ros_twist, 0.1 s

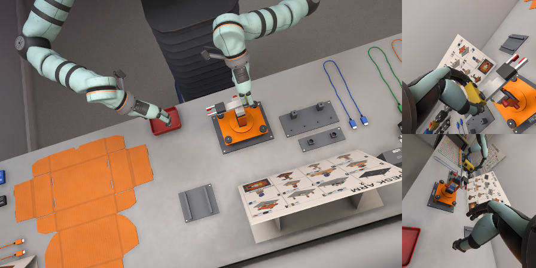R 426 -208 242, 0 0 -100, 54 84 0, 60, tips 12 3 105, 20 75 105, 5 75 106. L 447 63 261, -2 12 -99, -100 0 2, 49, tips 13 -7 104, 20 -69 105, 5 -69 105. Base. Camera 854 -46 1124, -36 -5 -93, 26 95 -15

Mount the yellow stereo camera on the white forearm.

right_twist: {linear: {x: 0.000, y: 0.000, z: 0.000}, angular: {x: 0.00, y: 0.00, z: 0.00}}
right_gripper: {position: 0.060}
right_thumb: {thumb_x: 0.000, thumb_y: 0.000, thumb_z: 0.000}
right_index: {index_x: 0.000, index_y: 0.000, index_z: 0.000}
right_middle: {middle_x: 0.000, middle_y: 0.000, middle_z: 0.000}
left_twist: {linear: {x: 0.006, y: -0.004, z: -0.010}, angular: {x: 0.00, y: 0.00, z: 0.00}}
left_gripper: {position: 0.034}
left_thumb: {thumb_x: 0.000, thumb_y: 0.000, thumb_z: 0.000}
left_index: {index_x: 0.000, index_y: 0.000, index_z: 0.000}
left_middle: {middle_x: 0.000, middle_y: 0.000, middle_z: 0.000}
cmd_vel: {linear: {x: 0.000, y: 0.000}, angular: {z: 0.00}}
